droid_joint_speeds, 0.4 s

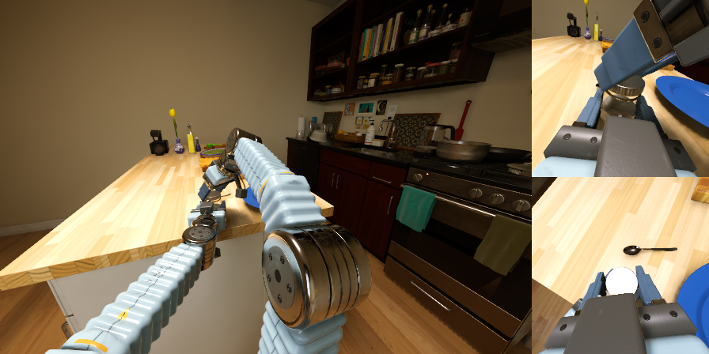R joints 55 -18 16 81 12 66 -35, 394 -500 960, 67 -12 -73, -18 -98 0, 54. L joints -69 55 3 61 -108 16 101, 389 -499 910, 54 -84 -8, -84 -54 -1, 58. Torso joints 242. Camera 10 -88 1189, 39 -86 -32, -91 -41 0

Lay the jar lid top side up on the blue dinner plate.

[-0.27, 0.57, -0.44, -0.80, 0.50, 1.04, -1.19, 0.53, 0.00, 0.00, 0.00, 0.00, 0.00, 0.00, 0.00, 0.48, 0.000]
